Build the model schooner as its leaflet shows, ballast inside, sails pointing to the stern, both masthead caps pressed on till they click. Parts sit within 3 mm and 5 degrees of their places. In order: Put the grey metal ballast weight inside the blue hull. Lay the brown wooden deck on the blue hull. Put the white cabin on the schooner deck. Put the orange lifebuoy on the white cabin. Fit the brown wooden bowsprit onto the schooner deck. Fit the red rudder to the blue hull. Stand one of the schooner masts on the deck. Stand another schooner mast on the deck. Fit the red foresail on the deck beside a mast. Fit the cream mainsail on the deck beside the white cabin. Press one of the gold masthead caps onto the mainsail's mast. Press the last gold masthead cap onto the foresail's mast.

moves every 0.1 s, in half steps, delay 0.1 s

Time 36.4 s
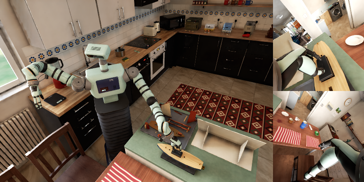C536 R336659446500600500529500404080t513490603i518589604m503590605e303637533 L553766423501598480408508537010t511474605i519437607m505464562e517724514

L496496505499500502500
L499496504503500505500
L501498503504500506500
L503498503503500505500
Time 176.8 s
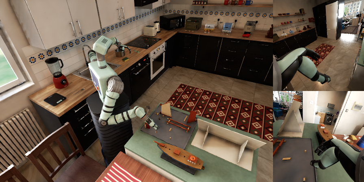C536 R522760479551583521539499408025t513520605i520558606m505559605e418738478 L457685689528582450413500451062t513498605i520423606m505423606e361675674

R499494502500502500500
hold
hold
hold
B502504494
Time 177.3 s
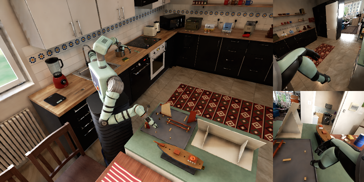C536 R522759479551583520538499407025t513520605i520558606m505559605e418738478 L457685689528582450413500451062t513498605i520423606m505423606e361675674

B505510482
B508516469
B511522458
B515528447
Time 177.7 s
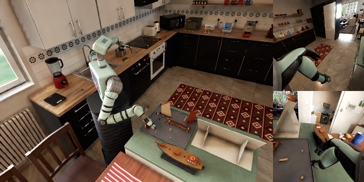C536 R516760477553583517532499405025t513520605i520558606m505559605e412738486 L466684690525582449410501457062t513498605i520423606m505423606e371675686

B518532438
R503498505 B520535431
B521538427
B521539426
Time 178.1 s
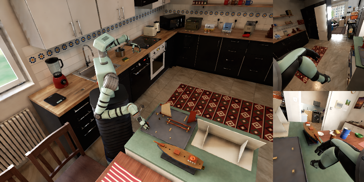C536 R502759477555583508515499401025t513520605i520558606m505559605e402738500 L489685696516582445404500473062t513498605i520423606m505423606e392675704

B521538426
B521536428
B520534433
B517531441
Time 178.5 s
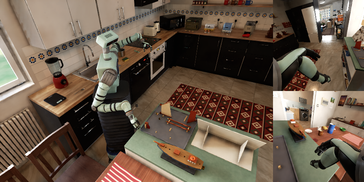C536 R483759480555583494490499400025t513520605i520558606m505559605e390738530 L524685695502582442400500498062t513498605i520423606m505423606e437675729

B514527450
B511521460
B508514472
B504508485
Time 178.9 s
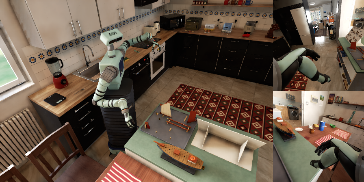C536 R473759484553583486476499403025t513520605i520558606m505559605e388738544 L544685691493582443401500512062t513498605i520423606m505423606e459675736

hold
hold
hold
hold
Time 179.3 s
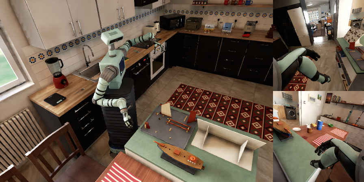C536 R471760484553583485474499403025t513520605i520558606m505559605e388738545 L546685690492582443401500514062t513498605i520423606m505423606e460675737

hold
hold
hold
hold
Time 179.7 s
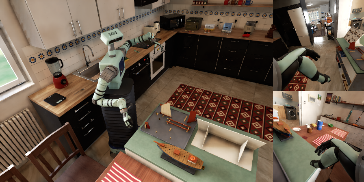C536 R471759485553583485475499403025t513520605i520558606m505559605e388738546 L546685690492582443401500514062t513498605i520423606m505423606e460675737

hold
R506502496e505502491
R516506497e510506482
R530512493501502503500e523512470
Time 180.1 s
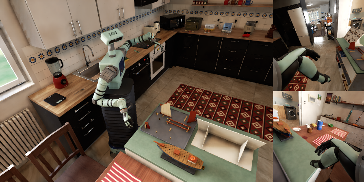C536 R472760484553583485475499403025t513520605i520558606m505559605e389739544 L546685690493582443401500514062t513498605i520423606m505423606e460675737

R545516492501504504500e538516458
R563522494503504505500e555520445
R577524499503506505500e569522439
R583514509501510504500e584524459
